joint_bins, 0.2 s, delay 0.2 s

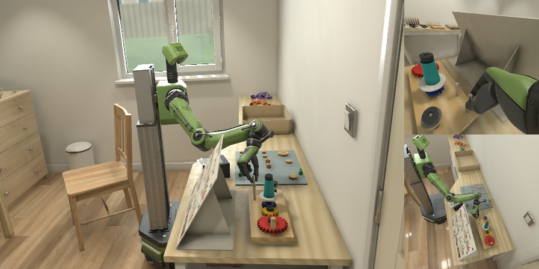R joints 37 58 64 -110 119, 396 -722 91, 20 -37 -91, -88 -47 0, 0, tips 15 37 124, 16 56 125, 6 45 63, -10 43 56. Torso joints 546. Base. Camera 197 -1994 737, 0 95 -32, 100 -2 -6

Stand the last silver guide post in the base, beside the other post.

128 128 127 129 128 0 128 128 128 128 128 128 128 128 128 128 128 128 128 128 128 128
